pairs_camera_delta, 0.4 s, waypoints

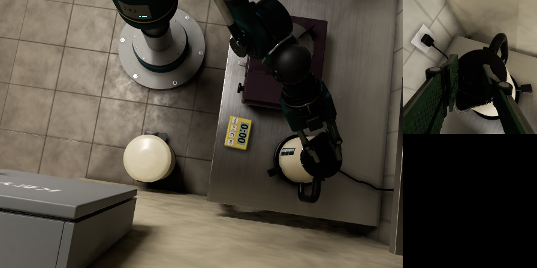R 334 45 873, 47 64 61, -88 37 30, 40. Camera 1136, 0 -11 -99

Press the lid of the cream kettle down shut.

position x=-28 y=-40 z=-56 rotation rx=+0.0 ry=+0.1 rz=+0.0 grip=-1
